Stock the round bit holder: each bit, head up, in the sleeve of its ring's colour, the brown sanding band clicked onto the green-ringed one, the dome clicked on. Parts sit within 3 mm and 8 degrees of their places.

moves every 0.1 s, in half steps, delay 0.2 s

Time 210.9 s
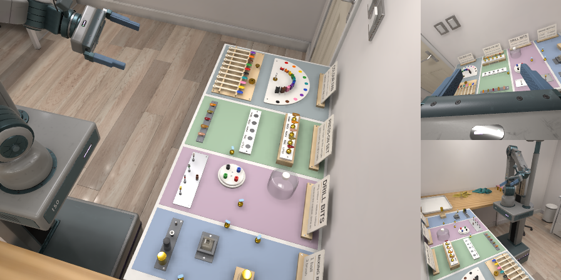C552 R461629423595529489480530407110e364573362

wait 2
B499500500
B497500500
B496500500
B495500500
B494500500
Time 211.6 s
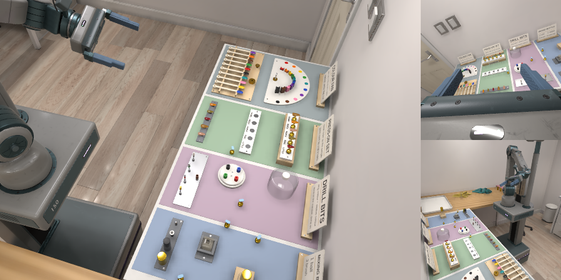C552 R460629423595529489480530407110e363573362

B492500500
B491500500
B491500500
B491500500
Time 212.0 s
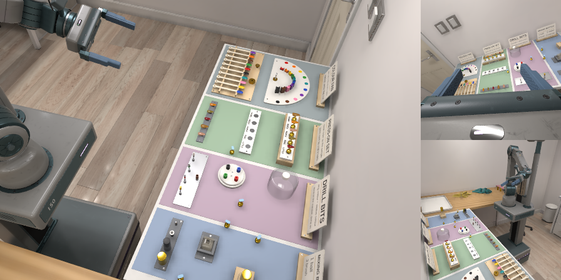C552 R458629424595529489480530407110e361573363

B490500500
B489500500
B489500500
B489500500
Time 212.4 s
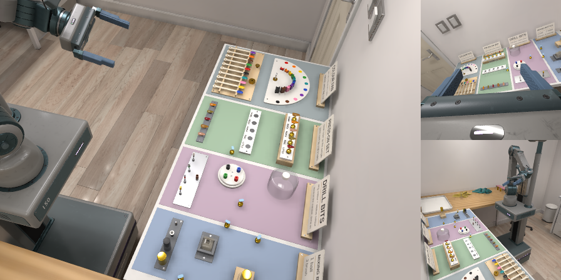C552 R454629425595529489480530407110e357573364

B490500501
B490500501
B490500500
B490500500
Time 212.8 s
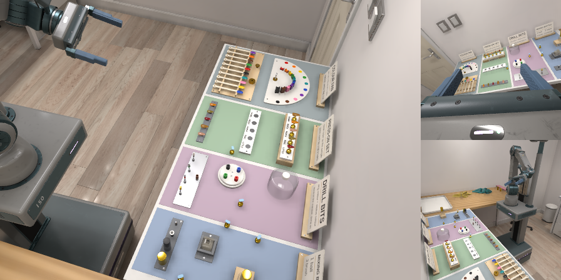C552 R450629426595529489480530407110e352573365

B492500500
B493500500
B494500500
B494500500
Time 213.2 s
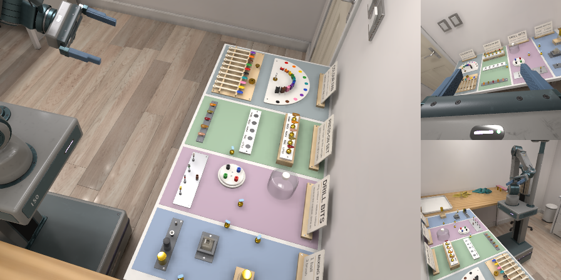C552 R445629427595529489480530407110e349573366

B495500500
hold
B499500500
hold
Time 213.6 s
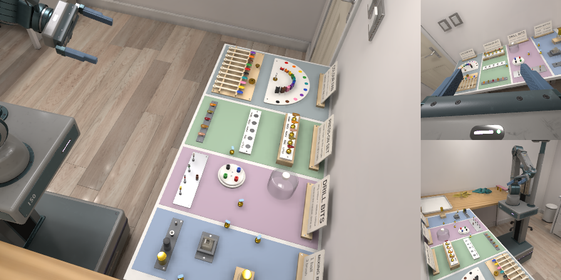C552 R443629428595529489480530407110e346573366

hold
hold
hold
hold
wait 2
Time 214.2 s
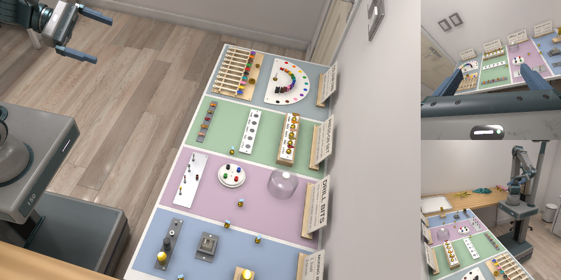C552 R443629428595529489480530407110e346573366

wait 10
R511516490499502504500
R524536481497502508500
R540556470496504513500
R551570463496506517500
R557582458494506519500
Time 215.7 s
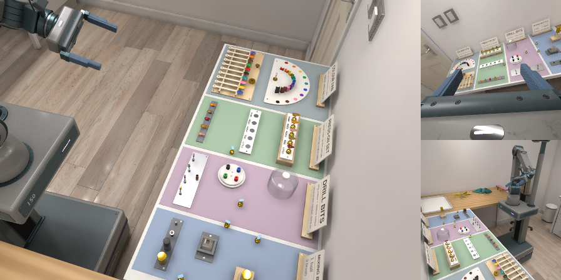C552 R447634425594533487478528407110e347573368

R559586456495506521500
R558584454495506521500
R559584456495506521500
R559584456494506519500
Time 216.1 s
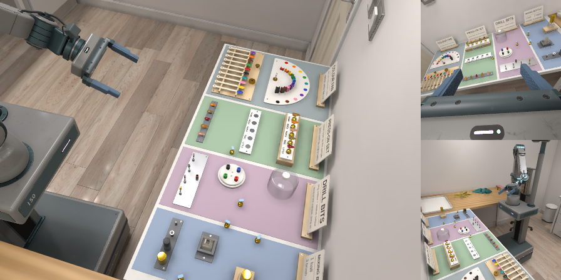C552 R459651416587545481470521407110e356571377

R559584456494506519500
R556584454493506521500
R557582456493506521500
R555578458494506519500
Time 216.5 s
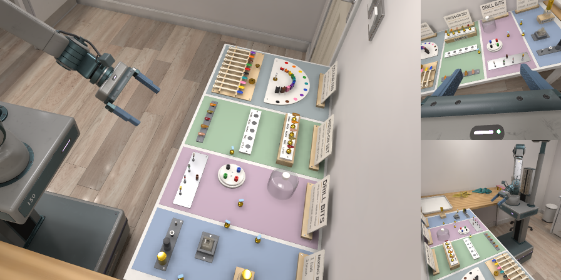C552 R470667407580555476464513408110e372571388

R551574461496506517500
R540558468496506513500
R527538478497504508500
R513518490
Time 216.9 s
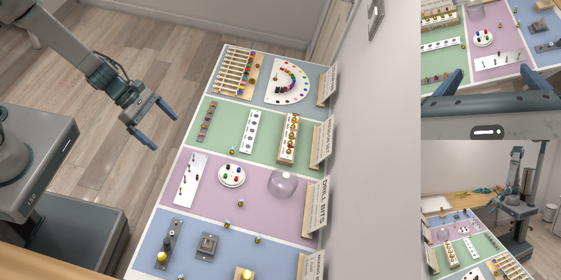C552 R483686397569565469458502409110e392575397

R503504495500500502500
hold
hold
R509514495500500500460
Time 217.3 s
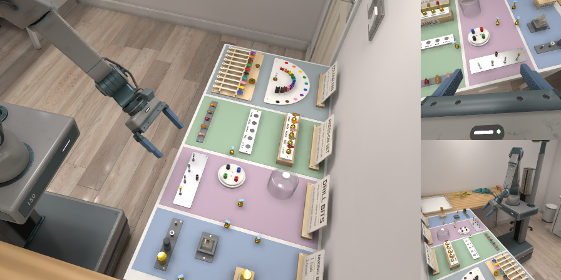C552 R486689395567567468457500410110e398578399

R521528489500500500460
R530542484500500500460
R534548481500500500460e555530517
R534550481500500500460
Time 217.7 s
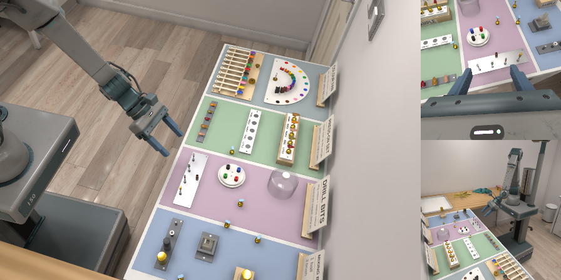C552 R489693394567567468457500410061e402579400

R532546484500500500486
R530540484
R528534486
R521530491
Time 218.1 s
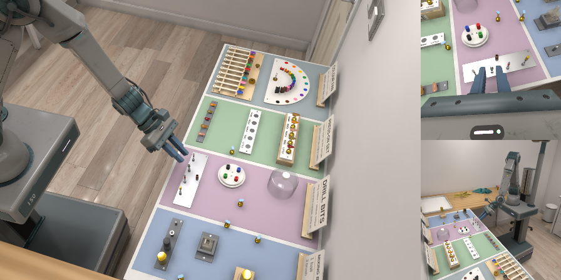C552 R496704390567567468457500410018e413586402

R513524494
R506514497
hold
hold
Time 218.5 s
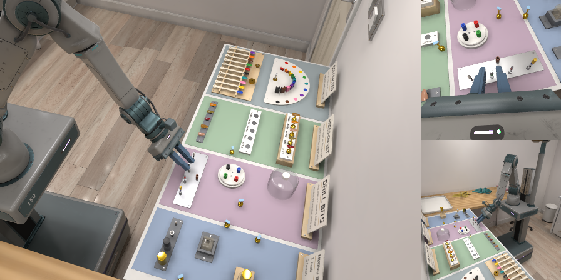C552 R500710388567567468457500410018e421591402

hold
hold
R500498498500500500482
hold
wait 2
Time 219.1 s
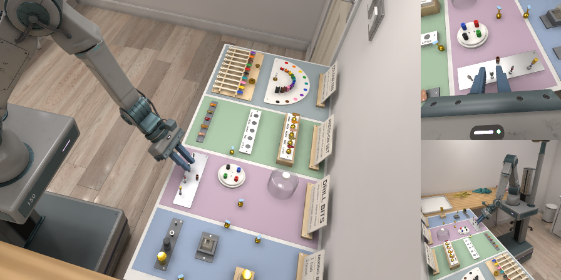C552 R500710388567567468457500410013e421591402

hold
R498488498
R500472498
R504458499
R514452498
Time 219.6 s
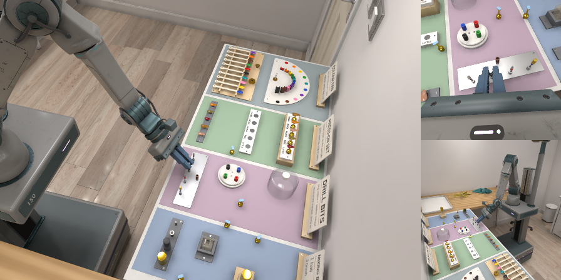C552 R500709388567567468457500410006e420591402

R541460490
R568474483
R588488480
R592498479e542534512
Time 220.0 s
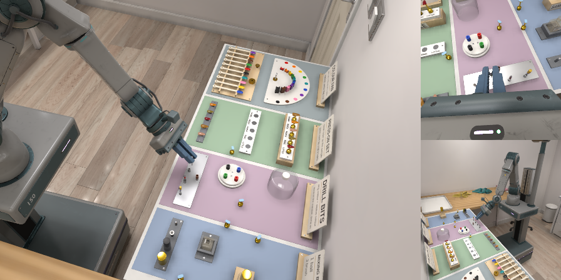C552 R503700387567567468457500410006e415587401

R582504483500498500500e542536514
R567508487
R539516491
R517522494
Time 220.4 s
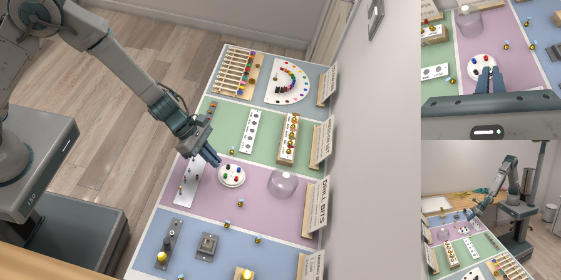C552 R522699383566568468457500410006e424594403

R506516499
hold
hold
hold
